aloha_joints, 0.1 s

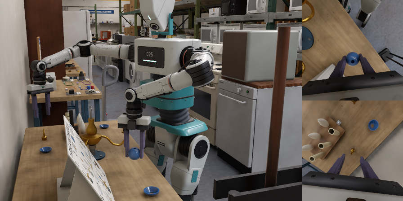R joints 99 56 -116 70 -78 75 -89, 525 -451 146, 0 0 -100, 98 18 0, 60. L joints 87 45 -112 117 -103 70 -68, 378 181 77, 1 0 -100, -61 79 0, 51. Torso joints 395. Base. Camera 1129 1210 597, -62 -76 -22, -77 63 0
[1.527, 0.782, -1.949, 2.035, -1.796, 1.219, -1.188, 0.40, 1.734, 0.976, -2.033, 1.219, -1.367, 1.301, -1.558, 0.47, 0.395, 0.000, 0.000, 0.000]

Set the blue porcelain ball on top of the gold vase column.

[1.594, 0.678, -1.865, 2.014, -1.677, 1.311, -1.142, 0.36, 1.734, 0.976, -2.033, 1.219, -1.367, 1.301, -1.557, 0.47, 0.395, 0.000, 0.000, 0.000]
